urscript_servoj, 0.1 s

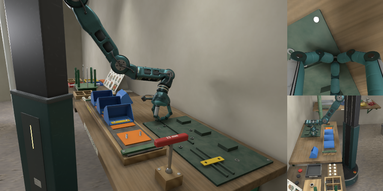R joints 47 28 57 -31 -110 -53, 312 -329 863, 0 1 -100, 100 3 0, 10, tips 0 -13 137, 12 7 136, -11 7 136. Torso joints 805. Base. Camera -544 -682 1242, 85 45 -26, 48 -88 4
servoj([0.8254, 0.4830, 0.9912, -0.5402, -1.9266, -0.9320])
rq_move(237)
set_thumb([0.000, -0.013, 0.137])
set_index([0.012, 0.007, 0.136])
set_middle([-0.011, 0.007, 0.136])
set_torso([0.805])
set_base([0.000, 0.000, 0.0000])

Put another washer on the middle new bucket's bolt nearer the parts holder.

servoj([0.8248, 0.4846, 0.9863, -0.5397, -1.9241, -0.9303])
rq_move(244)
set_thumb([0.000, -0.012, 0.136])
set_index([0.011, 0.007, 0.135])
set_middle([-0.010, 0.006, 0.135])
set_base([0.000, 0.000, -0.0002])
